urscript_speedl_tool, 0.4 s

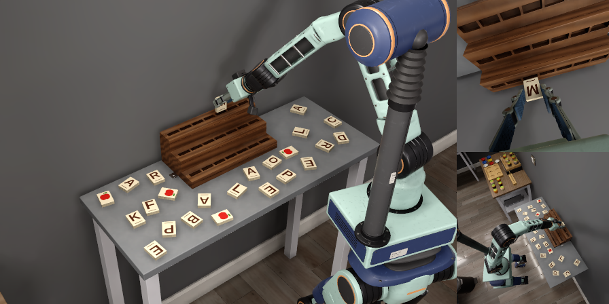R -10 1066 1620, -43 70 57, -80 -1 -60, 39. Base. Camera 1245, 0 62 78, 100 0 0

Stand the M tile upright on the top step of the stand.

speedl(in_tool([0.016, -0.001, 0.015, 0.00, 0.00, 0.00]), a=5)
rq_move(199)
set_base([0.000, 0.000, 0.000])
